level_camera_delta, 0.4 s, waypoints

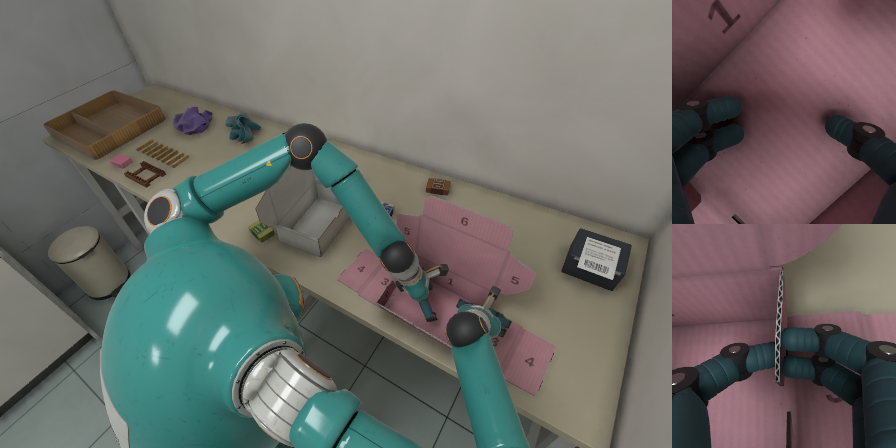R 280 810 463, 43 71 55, 78 2 -63, 0, tips 0 -10 130, 12 6 130, -12 5 131. L 160 840 522, 38 92 8, 8 5 -100, 60, tips 0 39 138, 12 -38 139, -12 -38 139. Base. Camera 855, -7 71 70, 100 10 0

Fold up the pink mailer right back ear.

R499512499491500507500t500508494i500494497m500493494 L499510502502499501504t500503502i500500500m500499501 B500500500
